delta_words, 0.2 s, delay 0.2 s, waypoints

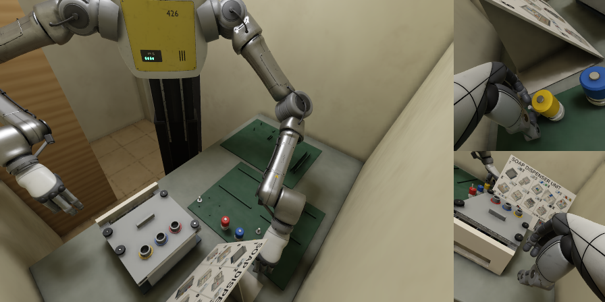R -425 566 355, 22 98 -1, 74 -17 -65, 33, tips 15 26 134, 25 76 135, 6 75 135, -11 43 71. L 157 725 266, 1 100 -1, 48 0 88, 9, tips 17 -33 122, 19 -69 123, 7 -47 80, -11 -44 71. Base. Camera 752, 4 67 74, 100 -6 0

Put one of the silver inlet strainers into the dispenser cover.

R near 1 tipaway 0 open 1t500500500i500500500r500501500 L right 0 tipaway 0 close 5t501496500i500504500m500500500r500500501 B500500500
